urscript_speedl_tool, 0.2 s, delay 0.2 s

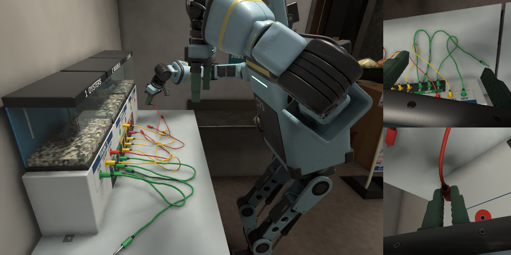R -236 429 1242, -45 87 20, -39 1 -92, 12. L 32 172 602, 1 100 0, -27 0 -96, 110. Base. Camera 545, 1 42 91, 100 -3 0

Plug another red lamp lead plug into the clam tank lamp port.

speedl(in_tool([-0.033, 0.035, -0.048, -0.35, -0.01, -0.65]), a=5) # right
rq_move(254) # right
speedl(in_tool([0.000, 0.000, 0.000, 0.00, 0.00, 0.00]), a=5) # left
rq_move(1) # left
set_base([0.000, 0.000, 0.00])
